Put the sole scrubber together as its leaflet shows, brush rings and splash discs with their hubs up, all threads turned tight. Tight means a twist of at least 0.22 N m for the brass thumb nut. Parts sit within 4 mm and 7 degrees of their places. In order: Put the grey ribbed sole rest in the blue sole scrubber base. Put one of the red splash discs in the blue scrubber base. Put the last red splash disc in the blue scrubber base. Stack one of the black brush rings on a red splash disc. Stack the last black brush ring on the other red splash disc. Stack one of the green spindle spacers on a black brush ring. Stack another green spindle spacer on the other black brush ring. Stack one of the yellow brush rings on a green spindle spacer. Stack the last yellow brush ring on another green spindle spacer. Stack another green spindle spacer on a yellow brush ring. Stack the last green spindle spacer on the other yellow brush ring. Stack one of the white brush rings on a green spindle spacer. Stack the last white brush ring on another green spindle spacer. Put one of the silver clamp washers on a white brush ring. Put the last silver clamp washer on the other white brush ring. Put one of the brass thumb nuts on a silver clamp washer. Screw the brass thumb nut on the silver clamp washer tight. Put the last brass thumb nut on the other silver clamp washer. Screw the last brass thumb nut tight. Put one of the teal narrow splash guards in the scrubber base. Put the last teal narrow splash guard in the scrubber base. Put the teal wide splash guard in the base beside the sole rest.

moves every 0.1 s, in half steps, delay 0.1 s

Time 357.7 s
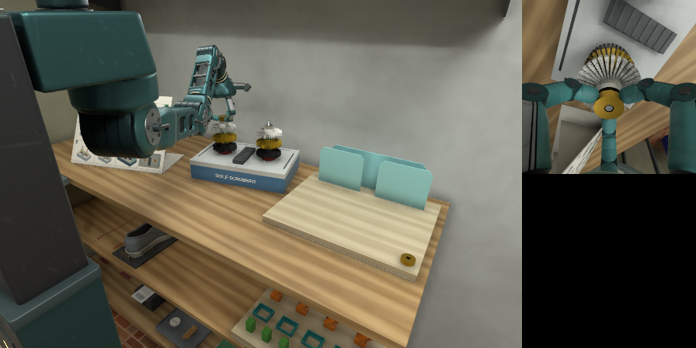C527 R471591536500600500457500410028t500478635i519511635m481511635e456565463

R501498498500570500500
R500498500500574500500
R500498500500572500500t500508496i490494494m510494494
R500496500500566500500
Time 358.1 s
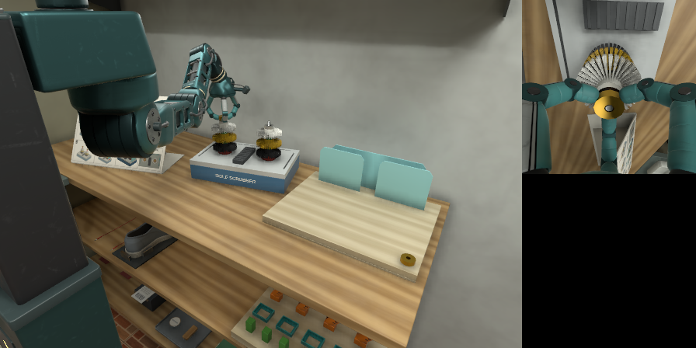C527 R471591536499600500417500444028t500478635i519511635m481511635e452556465

R500496500500546500500t500504498i495497497m505497497
R500498500501520498500t500499500i499500500m500500501
Ri501500500m499501500
Rt500498500i501501500m498501500
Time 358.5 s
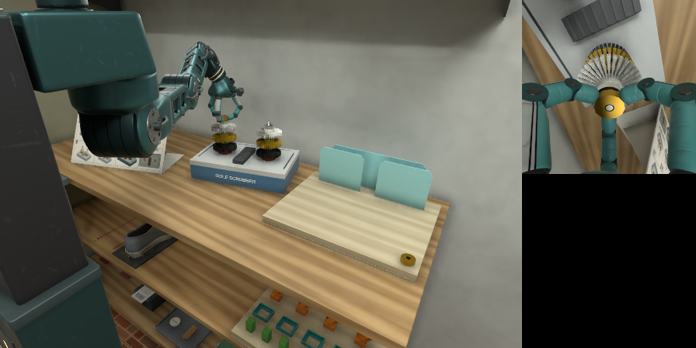C527 R471591536500600500405500469030t500477636i520512635m480512636e451549466

Rt500498499i502501499m498501499
hold
hold
R501500498499498502500
R501500498499478502500t500499501i500500501
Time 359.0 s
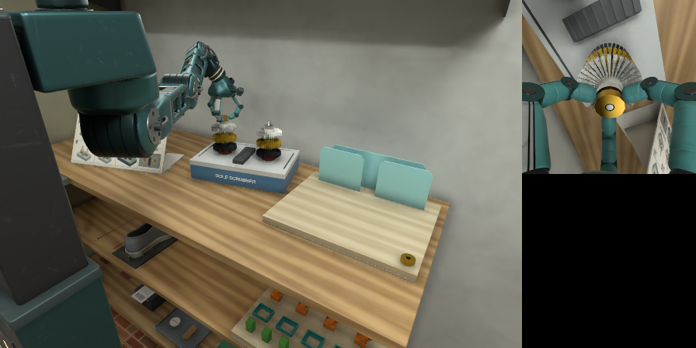C527 R471591536500600500405500468034t500475635i522513635m478513635e451549466

R500500500500450500500t500498501i501500501m499500501
R500500500500434500500t500500502i501501502
R501500498500418500500t500504500i497498501m503498501
R503500499500404500500t500502500i499499500m501499500
